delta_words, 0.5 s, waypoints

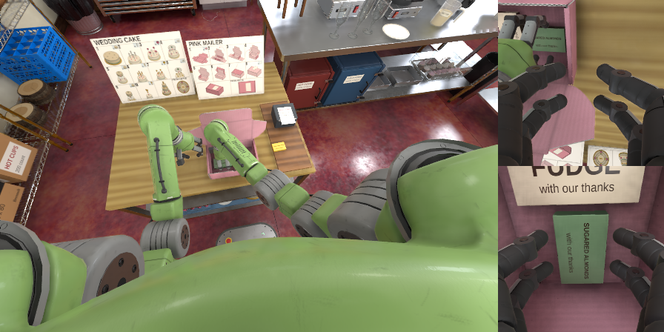R -115 792 383, -1 100 0, 17 1 -99, 62, tips 18 -39 147, 18 39 147, -18 39 147, -18 -39 147. L -221 619 339, 7 98 19, -98 10 -15, 29, tips 18 22 147, 18 -22 147, -18 -22 147, -18 22 147. Base. Camera 1600, 2 91 41, 100 -2 0

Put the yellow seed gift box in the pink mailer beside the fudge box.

R right 72 up 98 away 4 cw 13 open 18t500492500i500509500m500510500r500491500 L up 1 near 1 tipaway 0 open 1i500500499m500500500r500500500 B500500500
